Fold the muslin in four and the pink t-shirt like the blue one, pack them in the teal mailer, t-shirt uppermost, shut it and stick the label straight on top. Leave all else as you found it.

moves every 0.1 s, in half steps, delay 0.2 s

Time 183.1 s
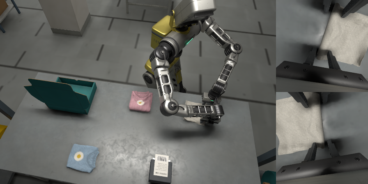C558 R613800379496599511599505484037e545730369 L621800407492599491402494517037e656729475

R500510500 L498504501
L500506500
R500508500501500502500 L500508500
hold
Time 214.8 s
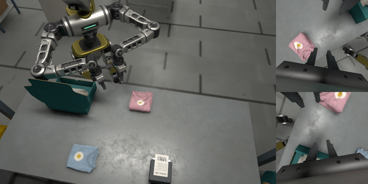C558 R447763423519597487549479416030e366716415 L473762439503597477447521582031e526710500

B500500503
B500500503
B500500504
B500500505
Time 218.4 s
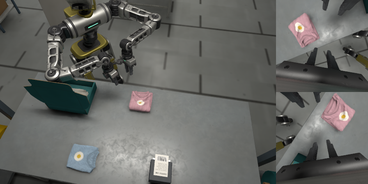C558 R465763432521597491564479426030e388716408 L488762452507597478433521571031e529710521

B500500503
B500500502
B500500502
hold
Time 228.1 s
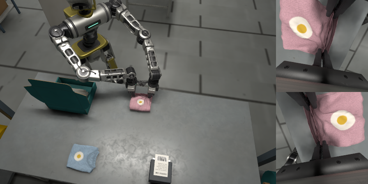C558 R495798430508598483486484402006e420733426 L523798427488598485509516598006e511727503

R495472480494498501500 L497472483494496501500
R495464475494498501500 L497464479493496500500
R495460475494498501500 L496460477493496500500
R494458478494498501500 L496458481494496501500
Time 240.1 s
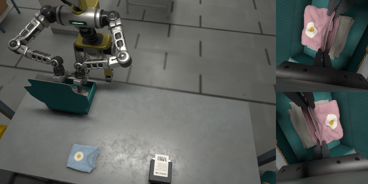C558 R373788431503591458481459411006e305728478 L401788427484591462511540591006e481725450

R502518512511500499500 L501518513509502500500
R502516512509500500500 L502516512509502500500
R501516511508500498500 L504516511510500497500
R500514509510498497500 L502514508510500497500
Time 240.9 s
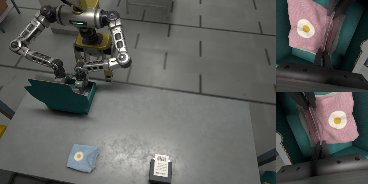C558 R374794436505596471481473406006e305730479 L402794431485595474513528595006e481727450

hold
hold
hold
hold
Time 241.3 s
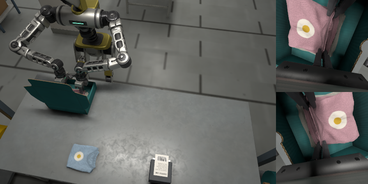C558 R374794436505596471481472406006e305729478 L402794431486596474513528595006e480726450

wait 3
R500500504506500499510 L499500503504500500503
R501500506511500499500 L501500506511502499510
R501498506512498498500 L501500506512502498500
R502498508512498498509 L501500506512502498508
R502498508512498498500 L500498509513502499500
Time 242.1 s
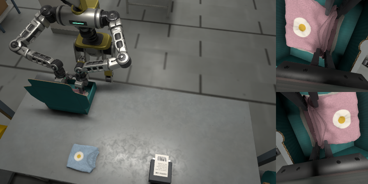C558 R374794437506597475481476405016e305729478 L402794432486597478514524596016e480726450

R502498508512500498500 L501498511513502499500
R501498511517498497500 L504498511519502496500
R502496515523496496500 L502496512525502495500
R502494515528498496500 L502494515528502496500
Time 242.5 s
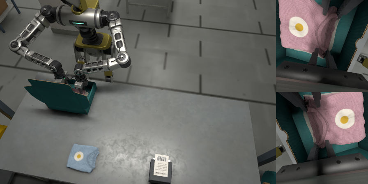C558 R375794438508598484482486403025e306729478 L402794434487598487515514598024e480726449

R503494517528498496497 L501496518526502497497
R505498520520498495508 L503498521519502496496
R504500523512498498500 L504500523512502498500
R502500524509498500500 L504500523510502497500
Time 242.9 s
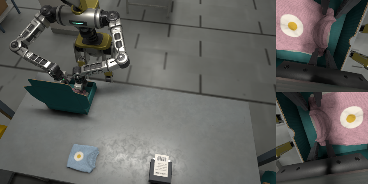C558 R375793442511599505484507402022e307729476 L403793437490599508517494598020e477726449

R502498520509500500500 L504498519508502498500
R500488509502500499500 L500486509502500499500
R500474500494500501500 L501474502494498501503
R499458498489502501500e492476498 L501458497492498502500
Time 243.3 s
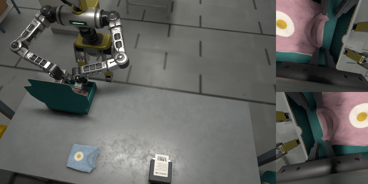C558 R376792447512599512485514402023e307729477 L404792442492599515518487597020e478726449

R499448498489502501500e489466497 L501448497492500502500
R498446497489502501500e490470499 L501444495488500502500
R497446495488502502503 L503446494485498502500
R493444492486502503500 L504444491485498502500
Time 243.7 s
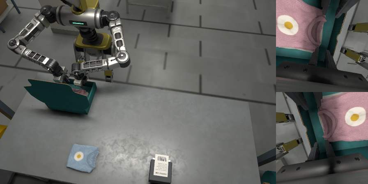C558 R376784446512599505484507402023e305724476 L404784441491599510517492598023e479723449

R490442490486500503500 L507442489485498502503e515462498
R486438492486500503500 L511440487485498502500e513460499
R486440492485502502500 L510440485488498502500e514464501
R492462493 L507462492492500502500
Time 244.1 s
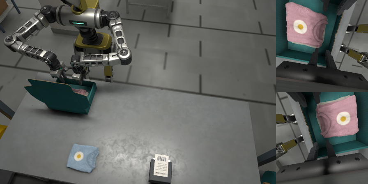C558 R374770444509599494483495402026e302717477 L405770439489599497516505599026e483713448

hold
L499500498
hold
hold
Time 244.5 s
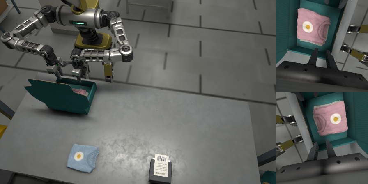C558 R372764443509599488482490402026e301714478 L406764438488599492516510598026e485711448

hold
R461480492500498491503 L536482482503500510503
R423460482498498480505 L570462465505500518505
R409452478498498476500 L580452459506500522500
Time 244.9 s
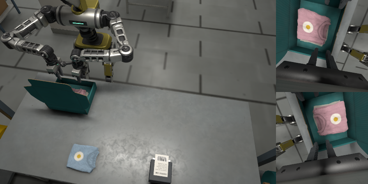C558 R369762443511599488483490402029e298714480 L409762436485599492515510598029e488711450

R414456478499498478500 L575454457506500522500
R419458475499498478500 L570458453506498522500
R427460473498498476505 L564462454506500522504
R433462471498498476500 L556464457506500522500
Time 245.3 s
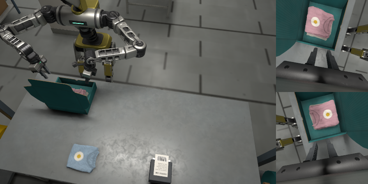C558 R351752438528595487482492402031e286712496 L425752427469595496513508599031e507710460

R439464470499498478500 L548464454506500522500
R448468470499498478500 L539466455506500522500
R459470468497498479505e497494506 L530470455506500522505
R469474465497498479500 L519474457506498522500
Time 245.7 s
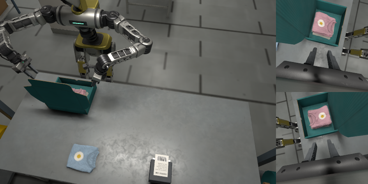C558 R338744431545588487483494402036e283712502 L436744417453588500512506599035e513710466

R479474464499500478500 L510476457506500522500
R485480462501500481500 L501478458505502518500
R489480460500498488500 L497480458504502511500
R492482461501498490500 L496482456503502510500e472490475
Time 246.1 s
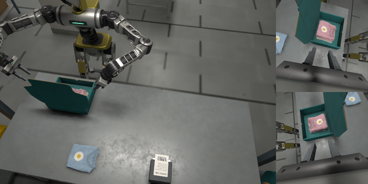C558 R332739423559580486483496402041e284712499 L439739408440580504512504599040e511711464

R493482460501500490500 L497484454503504510500
R492484458501500490500 L496484452505504509500
R494486457500500488500e524492466 L492484449505504509500
R494490457499500489500e526492465 L492488449503502510500
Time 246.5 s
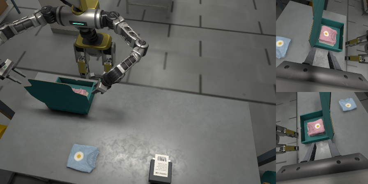C558 R330735415565575488483498401041e289712491 L438735398435575509515501599040e503710457

R495492459500500491500e529494463 L492490454503502510500
R498496476e518492476 L495496471
Re505496493
hold
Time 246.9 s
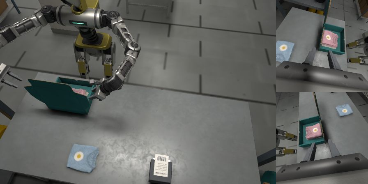C558 R330734407570571489484500401041e294710484 L436733389430571512517500599040e492708451

hold
R499500498
hold
R510508497500500500491 L491510500500500500491
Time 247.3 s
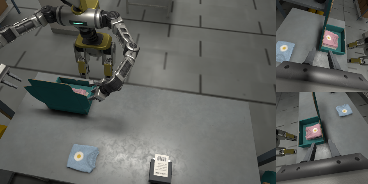C558 R330733407569571488484500401041e294710484 L436733389431571512516500599040e492708451

R527526494 L474526503
R536538491502500499489 L464536505501500502491
R534536492 L465536504
R531530494500500500495 L470532503498500501495
